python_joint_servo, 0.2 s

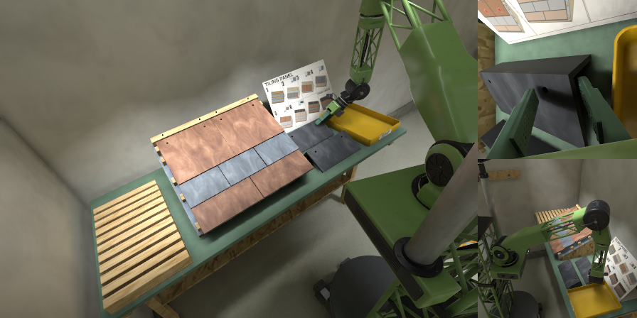R joints 11 55 123 89 43 -128, 731 37 -8, 13 67 -73, 53 -68 -52, 54. Torso joints 721. Camera -233 547 712, 76 -4 -65, -18 -97 -15
arm.servo_j([0.192, 0.959, 2.155, 1.546, 0.747, -2.234])
arm.gripper.move(0.054)
torso.move(0.721)

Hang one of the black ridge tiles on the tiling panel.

arm.servo_j([0.187, 0.965, 2.153, 1.558, 0.747, -2.242])
